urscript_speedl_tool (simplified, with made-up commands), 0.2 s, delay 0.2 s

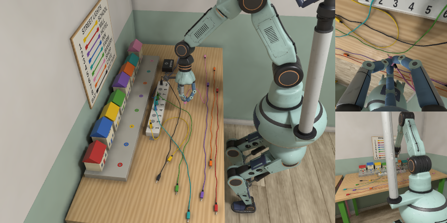R 67 908 1036, 2 97 -26, 43 22 87, 3, tips 0 -5 144, 11 4 146, -11 3 146. Base. Camera 1790, -1 69 72, 100 2 0

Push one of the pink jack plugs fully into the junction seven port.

speedl(in_tool([0.209, 0.139, -0.068, -0.86, 0.08, 0.42]), a=5)
rq_move(255)
set_thumb([0.000, 0.000, 0.000])
set_index([0.000, 0.000, 0.000])
set_middle([0.005, 0.000, -0.005])
set_base([0.000, 0.000, 0.00])
